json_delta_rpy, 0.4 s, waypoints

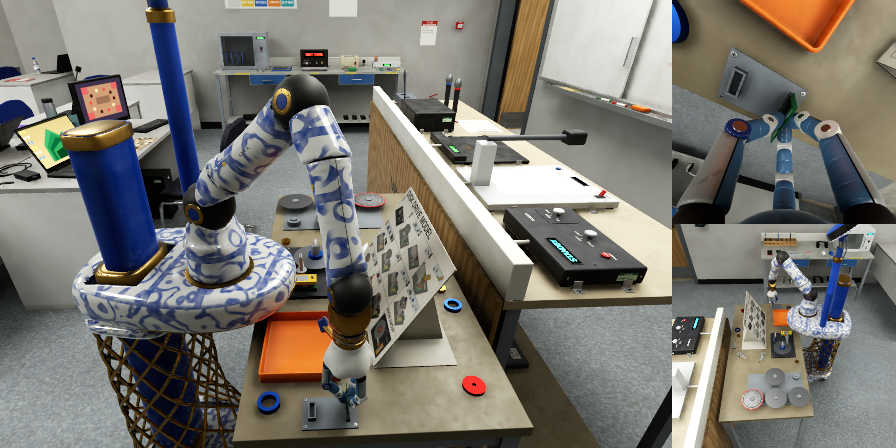R 397 -217 850, 0 -1 -100, 98 20 0, 0, tips 0 -8 146, 5 4 146, -6 4 146. Base. Camera 450 -742 1512, -13 87 -47, 99 15 0

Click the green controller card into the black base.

{"arm": {"position": {"x": 0.0, "y": 0.0, "z": 16.1}, "grip": 0.12, "thumb": {"thumb_x": 0.0, "thumb_y": 19.8, "thumb_z": -11.8}, "index": {"index_x": -21.5, "index_y": -14.8, "index_z": -17.0}, "middle": {"middle_x": 20.8, "middle_y": -14.0, "middle_z": -16.8}}}
